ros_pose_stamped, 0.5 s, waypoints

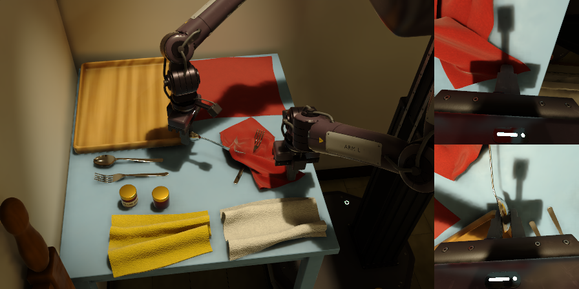R 522 -76 60, 0 -1 -100, 48 88 -1, 12. L 257 49 13, 1 -1 -100, -100 1 -1, 0. Base. Camera 548 809 1039, -8 -65 -75, -99 12 0
right_pose: {position: {x: 0.5219, y: -0.0758, z: 0.0602}, orientation: {x: 0.248, y: 0.969, z: -0.004, w: 0.002}}
right_gripper: {position: 0.0122}
left_pose: {position: {x: 0.2565, y: 0.0493, z: 0.0134}, orientation: {x: 0.705, y: -0.709, z: 0.007, w: 0.001}}
left_gripper: {position: 0.0000}
base: {forward: 0.0000, left: 0.0000, turn_left: 0.000}

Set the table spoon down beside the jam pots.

right_pose: {position: {x: 0.5286, y: -0.0814, z: 0.0620}, orientation: {x: 0.249, y: 0.968, z: -0.004, w: 0.002}}
right_gripper: {position: 0.0094}
left_pose: {position: {x: 0.2478, y: 0.0521, z: 0.0109}, orientation: {x: 0.705, y: -0.710, z: 0.004, w: 0.002}}
left_gripper: {position: 0.0011}
base: {forward: 0.0001, left: 0.0001, turn_left: 0.000}
